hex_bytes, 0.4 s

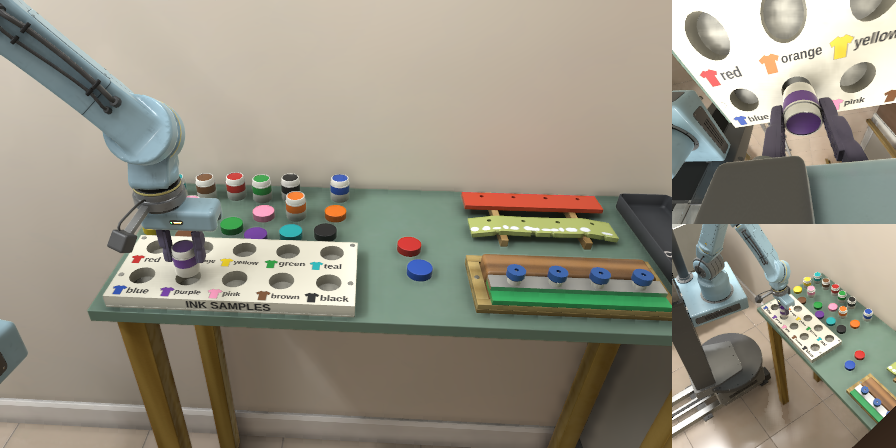R -241 467 613, 0 100 0, 100 0 -6, 35. Base. Camera 535, 0 56 83, 100 0 0

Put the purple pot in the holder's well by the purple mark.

7F97F68388008008008E8800800800
